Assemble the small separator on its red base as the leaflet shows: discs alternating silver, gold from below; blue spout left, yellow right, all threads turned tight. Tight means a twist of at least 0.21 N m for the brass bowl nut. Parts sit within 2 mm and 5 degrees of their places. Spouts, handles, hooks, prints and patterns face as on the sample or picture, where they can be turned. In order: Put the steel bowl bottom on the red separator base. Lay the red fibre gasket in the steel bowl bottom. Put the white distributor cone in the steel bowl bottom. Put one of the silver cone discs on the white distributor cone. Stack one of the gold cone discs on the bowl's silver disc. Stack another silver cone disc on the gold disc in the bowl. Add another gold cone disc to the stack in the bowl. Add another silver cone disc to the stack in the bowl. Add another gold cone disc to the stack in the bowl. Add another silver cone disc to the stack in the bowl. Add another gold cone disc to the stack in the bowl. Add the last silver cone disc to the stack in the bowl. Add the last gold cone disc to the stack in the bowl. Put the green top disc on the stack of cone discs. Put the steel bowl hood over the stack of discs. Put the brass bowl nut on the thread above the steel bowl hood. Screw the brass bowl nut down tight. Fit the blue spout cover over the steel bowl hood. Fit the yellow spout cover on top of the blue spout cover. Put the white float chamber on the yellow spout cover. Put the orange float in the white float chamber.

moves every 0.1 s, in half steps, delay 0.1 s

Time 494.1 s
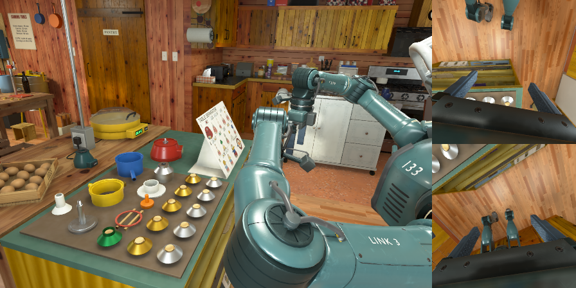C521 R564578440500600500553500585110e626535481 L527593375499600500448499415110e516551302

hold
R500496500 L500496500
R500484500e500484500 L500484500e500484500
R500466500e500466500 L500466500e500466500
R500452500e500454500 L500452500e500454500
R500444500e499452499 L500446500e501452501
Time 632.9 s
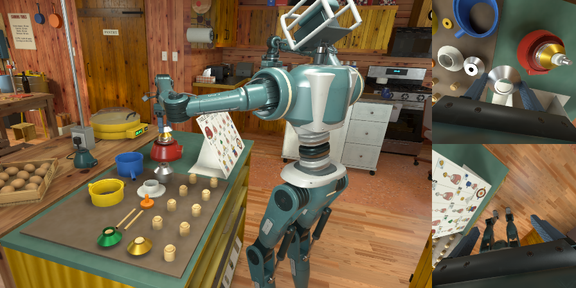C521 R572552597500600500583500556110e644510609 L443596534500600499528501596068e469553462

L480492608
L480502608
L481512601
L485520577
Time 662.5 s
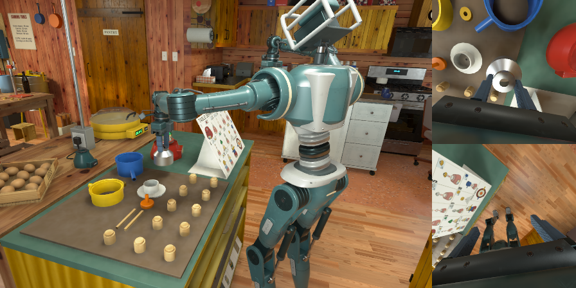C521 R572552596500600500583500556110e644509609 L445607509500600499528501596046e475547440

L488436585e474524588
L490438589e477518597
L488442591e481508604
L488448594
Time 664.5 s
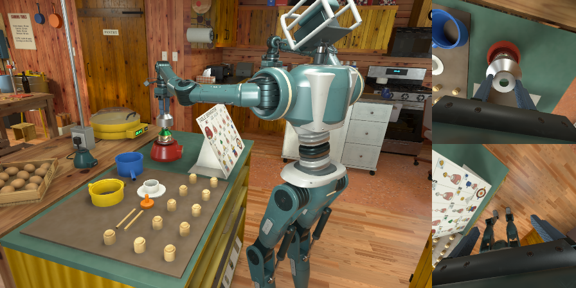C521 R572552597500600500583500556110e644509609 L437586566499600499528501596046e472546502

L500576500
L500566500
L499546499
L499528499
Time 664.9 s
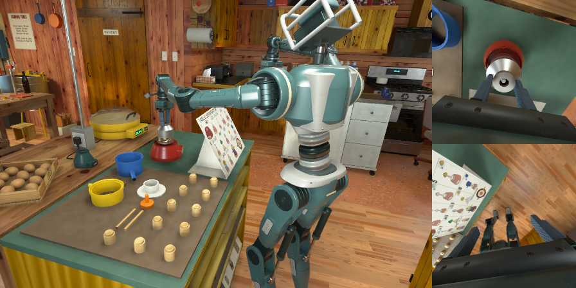C521 R571552597500600500583500556110e644509609 L437601566500600499528501596046e473553500

L500516500
L501512501
L500506500
hold
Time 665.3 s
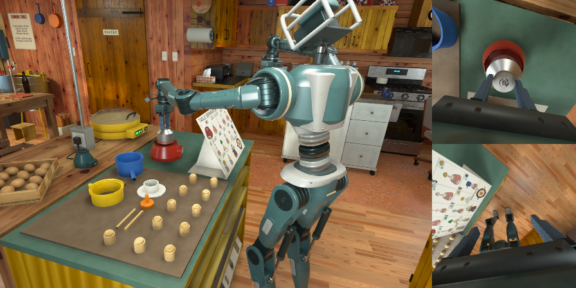C521 R571552597500600500583500556110e644509609 L437605566499600499528501596046e473555500

hold
L500502500500500500511
hold
hold
hold
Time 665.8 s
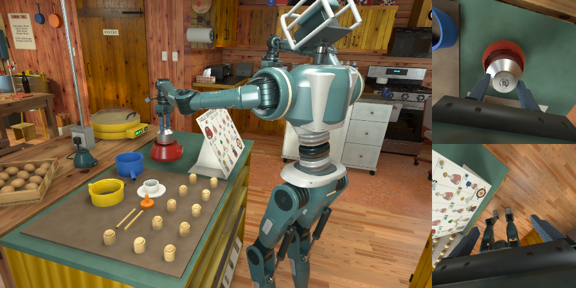C521 R572552597500600500583500556110e644509609 L437605566499600499528501596057e473555500

L501488499
L500470497
L496458490
L489458473500498500500
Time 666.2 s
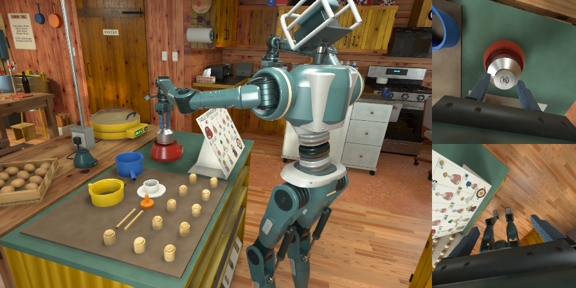C521 R572552597500600500583500556110e644509609 L437601565499600499528501596057e473554500

L485468458500492500500
L480482448500482500500
L476500436500472500490
L470514419500466500500
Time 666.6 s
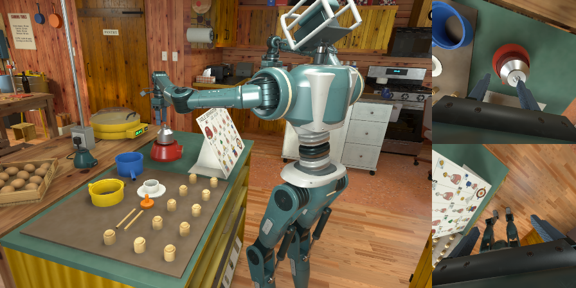C521 R572552596500600500583500556110e644509609 L434596556499600499520501598057e470552493

L465522406500466500500
L462524403501468499500
L461526402499468499500
L462526401499468499500
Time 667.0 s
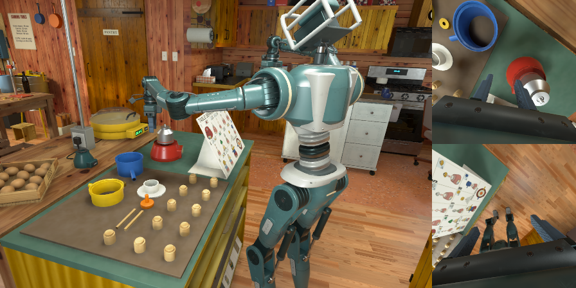C521 R572552596500600500583500556110e644509609 L427600537499600500496500600047e468554477

L464526402500466500500
L462526401500466500500
L464526402500468500500
L464528402500468500500
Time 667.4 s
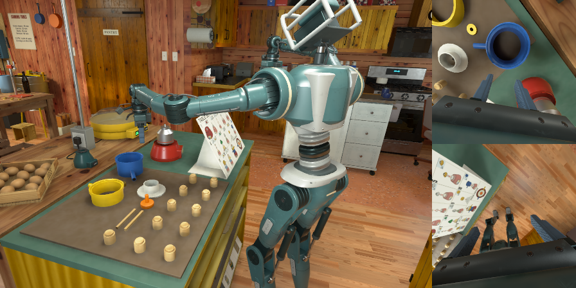C521 R572552596500600500583500556110e644510609 L419606516500600499472501596047e469554462

L465532406500466500500
L465540409500464500500
L468546420500466500500
L474550434500470500500
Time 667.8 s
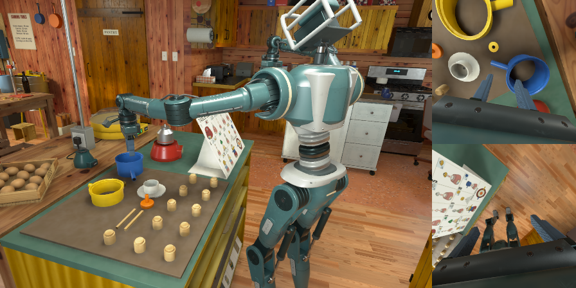C521 R572552596500600500583500556110e644509609 L412613497500600499449500586047e471552452

L479560444500474500500
L482574450499478499500
L485578461499482499500
L491564478499488501500
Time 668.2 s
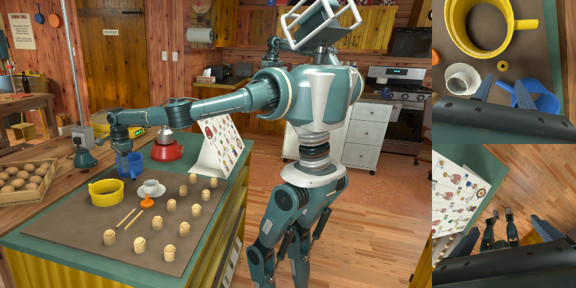C521 R572552596500600500583500556110e644509609 L408627485501600499435501576047e472555450

L496540490499492501500
L500516497
hold
hold
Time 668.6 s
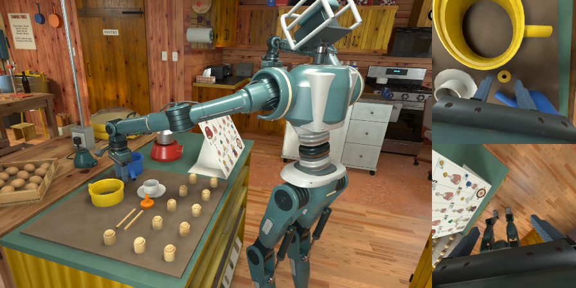C521 R572552597500600500583500556110e644509609 L407634483500600499431501572047e472558452

hold
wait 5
L499514501
L497530500
L500536500
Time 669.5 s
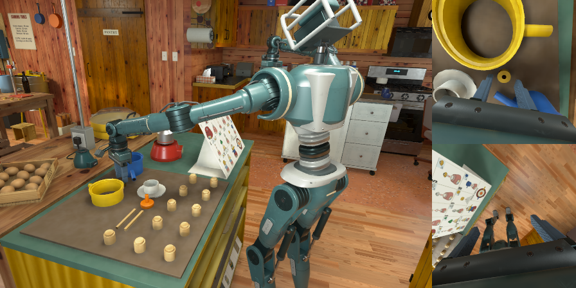C521 R572552596500600500583500556110e644509609 L407635483500600499431501572047e472558452

L500528500
L500516500
hold
hold
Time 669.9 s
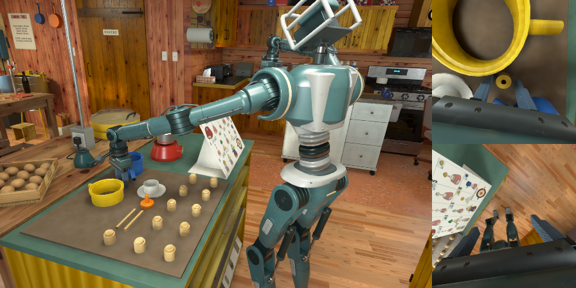C521 R572552597500600500583500556110e644509609 L407640483500600498431501572047e472561455

hold
L500500500500500500460
L500500500500500500460
L500500500500500500460
L500500500500500500464
hold
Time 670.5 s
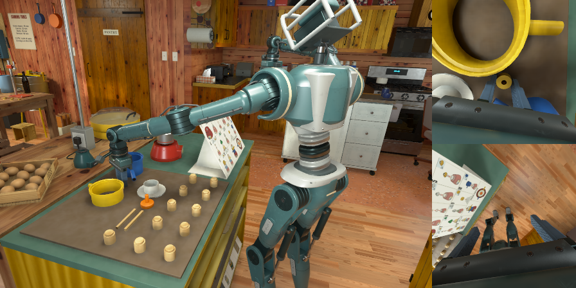C521 R572552597500600500583500556110e644509609 L407640483500600498431501572031e472561455

hold
L500490500
L500474500
L502448507
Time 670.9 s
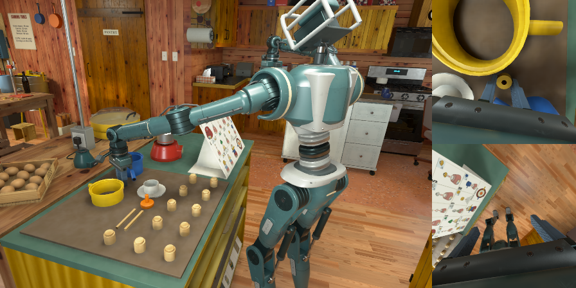C521 R571552597500600500583500556110e644509609 L407639483500600498431501572030e472561455

L508422518
L514408535
L520410552
L524424567
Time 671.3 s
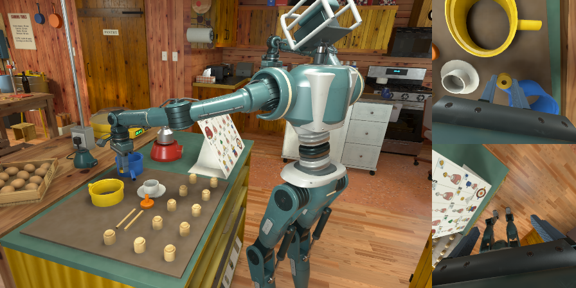C521 R572552596500600500583500556110e644509609 L409623488500600498431501572030e472555450

L529434577
L532444585
L533452590
L535458591
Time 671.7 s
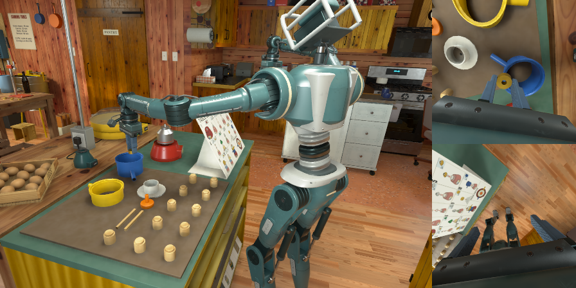C521 R572552596500600500583500556110e644509609 L415610504500600498431501572030e471553454

L536462592
L536464595
L536466595
L536468595
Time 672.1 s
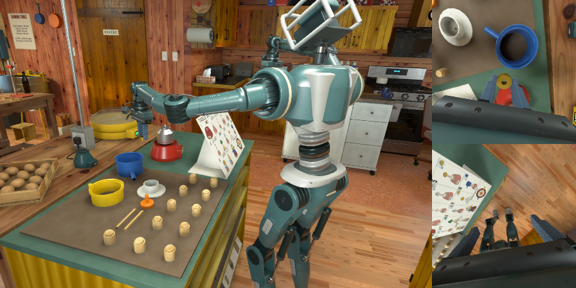C521 R572552596500600500583500556110e644509609 L422602524500600499431501572030e469554465

L536470595
L535472597
L536478598
L538486599501500501500
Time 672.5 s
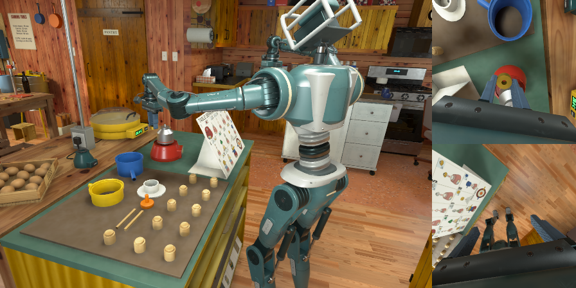C521 R571552596500600500583500556110e644509609 L429596544500600498431501572030e468554480

L538494597
L533498584
L523504563
L514506538
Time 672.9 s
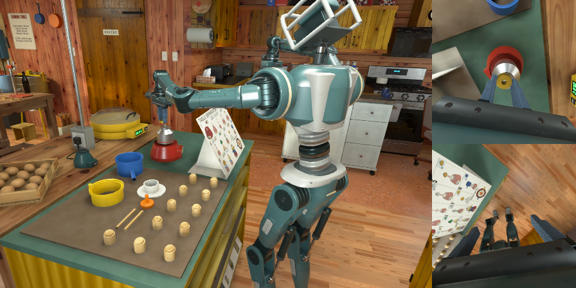C521 R572552597500600500583500556110e644509609 L436595563499600499431500572030e471553497

hold
hold
hold
L500500500
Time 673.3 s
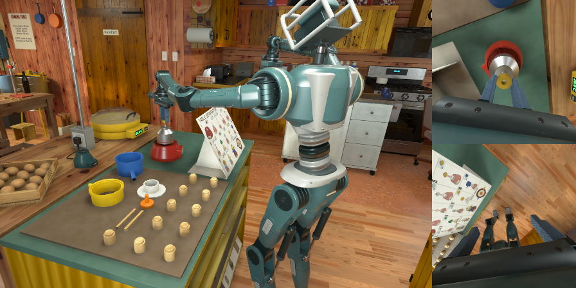C521 R571552596500600500583500556110e644509609 L437596566499600499431500572030e473553501

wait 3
L501508501499500499500
L501514501497500497500
L501518501
L500514500
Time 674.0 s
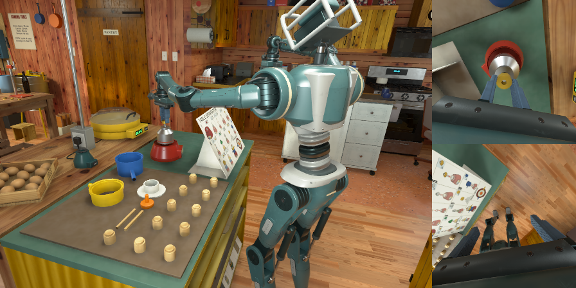C521 R572552596500600500583500556110e644509609 L437597566500600498431501572030e473553502

L500514500
L500512500
L500508500
hold
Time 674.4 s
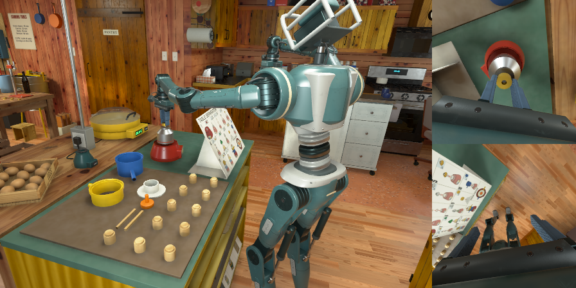C521 R571552596500600500583500556110e644509609 L437600566500600498431502572030e474554503

hold
hold
L500504500500544500500
L501504499501588499500
